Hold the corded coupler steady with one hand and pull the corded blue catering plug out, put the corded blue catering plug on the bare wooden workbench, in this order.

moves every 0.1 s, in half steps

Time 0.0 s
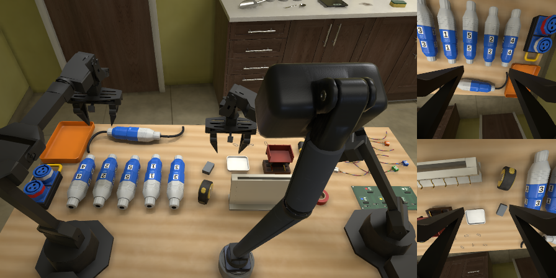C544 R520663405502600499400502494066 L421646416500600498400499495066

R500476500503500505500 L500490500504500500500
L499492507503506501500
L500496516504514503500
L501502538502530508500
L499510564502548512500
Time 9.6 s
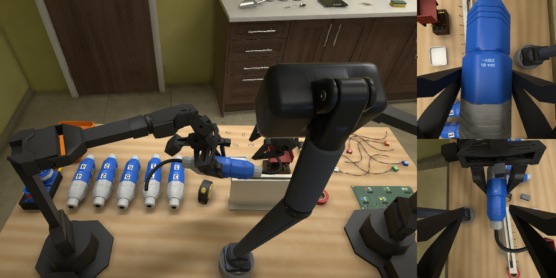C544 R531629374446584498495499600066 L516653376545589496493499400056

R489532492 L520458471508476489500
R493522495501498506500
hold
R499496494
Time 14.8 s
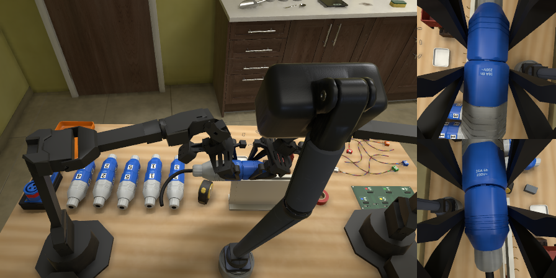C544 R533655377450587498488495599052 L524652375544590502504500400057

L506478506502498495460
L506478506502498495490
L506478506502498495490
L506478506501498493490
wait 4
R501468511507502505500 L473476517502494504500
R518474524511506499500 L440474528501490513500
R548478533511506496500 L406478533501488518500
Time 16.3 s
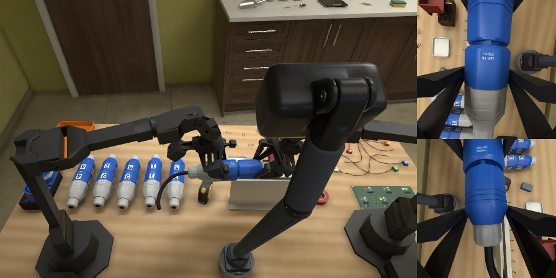C544 R537654378450587502488491599052 L515652375538592501505499400056

R496482500500500504500 L503480501502500495500
R493482499
hold
L507478501
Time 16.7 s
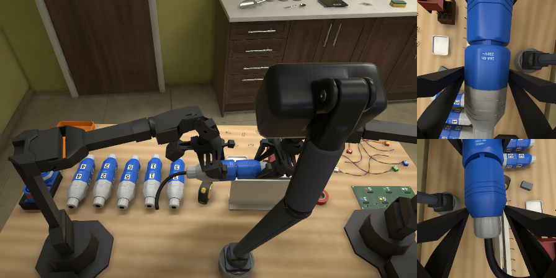C544 R538654378451587502489492599052 L515653375538593501505499400057

hold
R490480499501500506514
hold
hold
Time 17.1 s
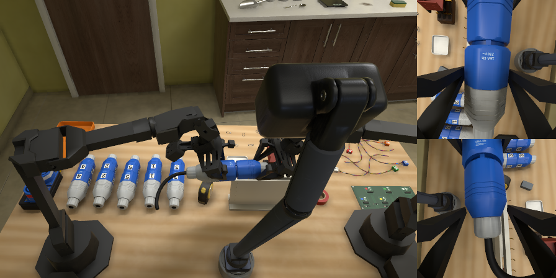C544 R538654378451587502489492599065 L515653375537593501505499400057

hold
R483480498
R445486491501498506500
R413490486500496509500
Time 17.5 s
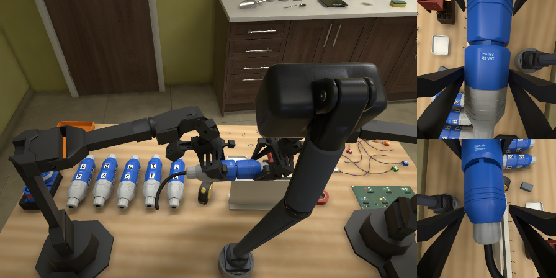C544 R535655378451587502489492599066 L515653375537593501505499400057

R418490483
R445486487
R472480495501498506500
hold
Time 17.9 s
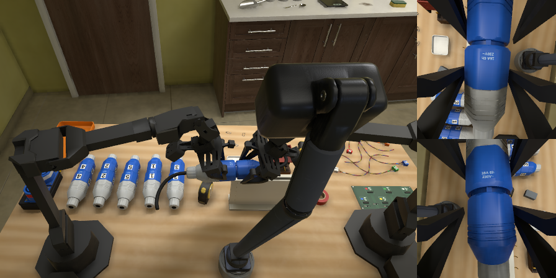C544 R527656376450587501487492599066 L515653375537593501505499400057

hold
R490478499501500506460
R492480498501500506460
R492480498501500506460
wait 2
R492480498
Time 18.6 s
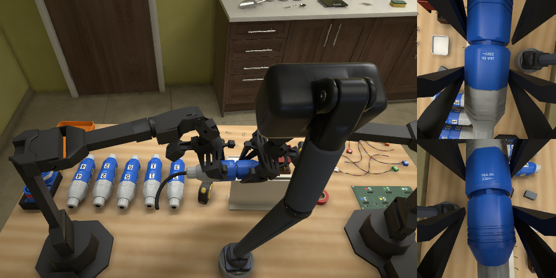C544 R527656377450587501487492599058 L515653375538593501504499400057

R491480496501498506460
R492480493501498506460
R492480493501498506490
R492480493501498506490
R492480493501498506490
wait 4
R508482514507502508500 L486476517502496508500
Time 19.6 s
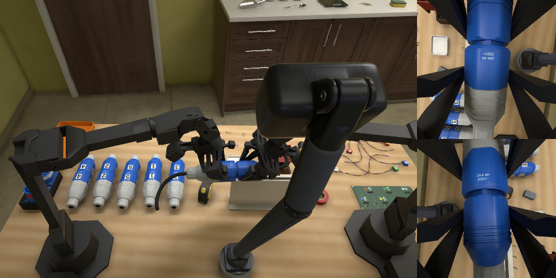C544 R527656377450587501487491599052 L515653374537593500504499400057

R528486530510506510500 L464478526500492521500
R561492540511508508500 L431480533499490523500
R593496545512508500500 L403482535499486519500
R598500546 L394488535
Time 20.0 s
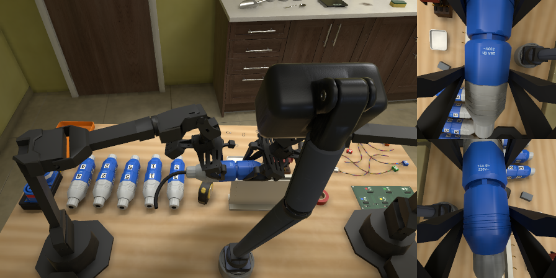C544 R530656377445583504488488598052 L512653374531595499504498400057

R489478501501500506500 L511476503502500492500
R482480501 L516480500503500494500
hold
R476474490499500510500
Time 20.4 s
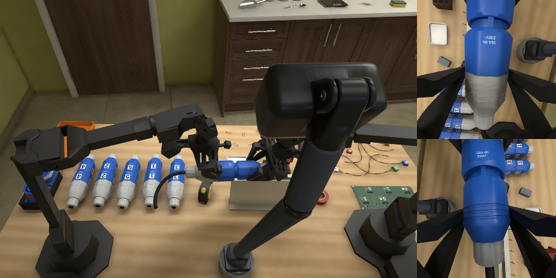C544 R532657379447585504488487598052 L510654375528596500505498400057

hold
R478468489500500512513
hold
L520472491500502488500
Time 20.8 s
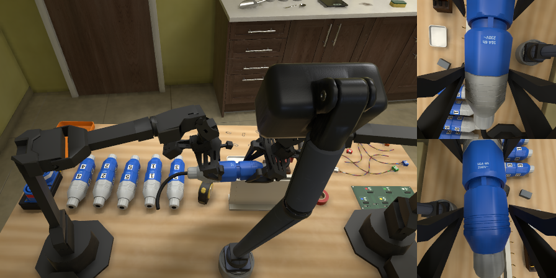C544 R531656378446584504488487598065 L511654375529596500504499400057

hold
R479478495
R458478491499498507500
R446478489
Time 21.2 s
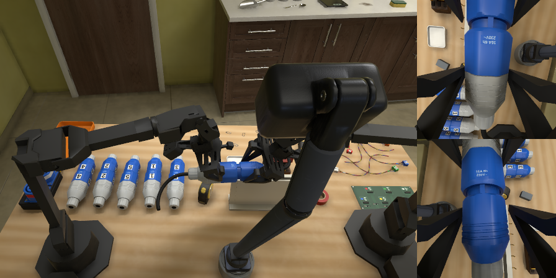C544 R529656378446584504488488599065 L512654374530596499504498400057

R453478489
R468478492499498507500
hold
hold
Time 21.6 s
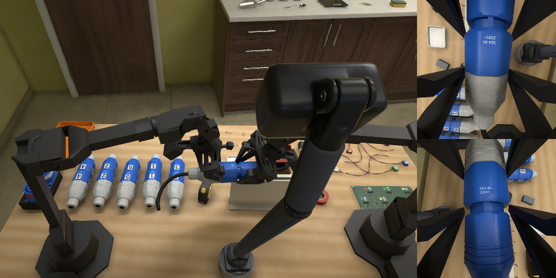C544 R525656377445584503487488598065 L512654374530595499504498400057

R500476496499500503500
R509474495499500498500
R509474495499500498500
hold
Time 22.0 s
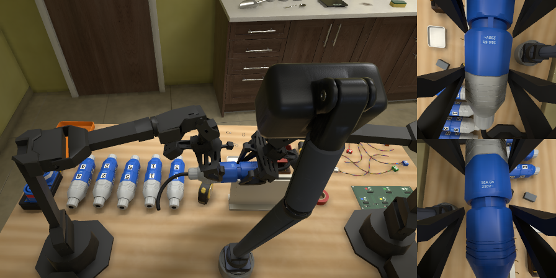C544 R526657376448585502487490599065 L512654374530595499504498400057

hold
hold
hold
R495468498501500506460
R495468498501500506460
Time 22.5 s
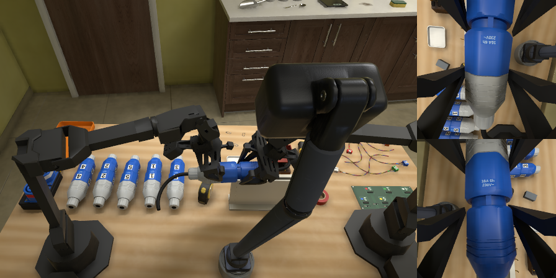C544 R527657376449586502487490599058 L512654374530595499504498400057

R495470498502500508460
R492470498500500509460
R492470498500500509490
R492470498500500509490
R492470498500500509490
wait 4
R494468497 L509480504502500492510
